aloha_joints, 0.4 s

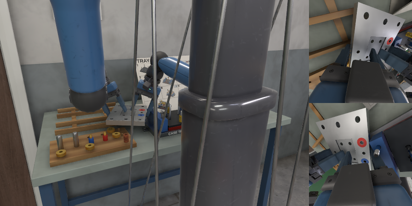R joints -19 -11 118 14 -90 50, 387 -53 74, 19 32 -93, -45 -81 -37, 60. L joints -15 9 95 23 -108 -7, 435 36 67, -19 -34 -92, -44 -81 39, 62. Torso joints 722. Base. Camera -386 300 384, 83 -46 -31, -48 -88 -1
[-0.263, 0.158, 1.652, 0.402, -1.885, -0.125, 0.66, -0.324, -0.196, 2.065, 0.247, -1.577, 0.869, 0.64, 0.722, 0.000, 0.000, 0.000]

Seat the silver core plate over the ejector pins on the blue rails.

[-0.275, 0.152, 1.662, 0.432, -1.882, -0.110, 0.64, -0.306, -0.215, 2.053, 0.287, -1.525, 0.840, 0.63, 0.754, 0.000, 0.000, 0.000]
